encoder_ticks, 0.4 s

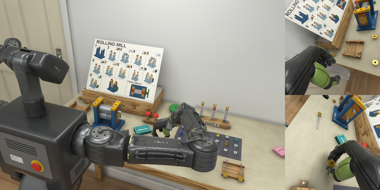R joints 90 79 -98 104 119 -60 -60, 407 -319 34, 0 -1 -100, 26 96 -1, 17, tips 15 32 123, 24 64 125, 7 64 124, -10 41 57, -22 41 52. L joints 86 76 -61 97 106 -81 -22, 454 362 210, 0 0 -100, -71 70 0, 36, tips 15 -21 124, 21 -72 125, 4 -73 125, -12 -73 122, -27 -75 109. Torso joints 368. Base. Camera -484 -546 821, 81 29 -51, 35 -94 2
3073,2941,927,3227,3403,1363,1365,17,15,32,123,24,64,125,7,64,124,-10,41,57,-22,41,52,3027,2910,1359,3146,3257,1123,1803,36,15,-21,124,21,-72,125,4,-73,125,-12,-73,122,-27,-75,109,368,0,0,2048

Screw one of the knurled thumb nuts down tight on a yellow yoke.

3217,2911,938,3260,3419,1273,1497,2,16,44,119,23,57,123,6,58,122,-10,42,56,-22,42,51,3015,2906,1379,3144,3253,1115,1805,36,15,-20,124,21,-72,125,4,-72,125,-12,-73,122,-27,-75,109,366,0,0,2048
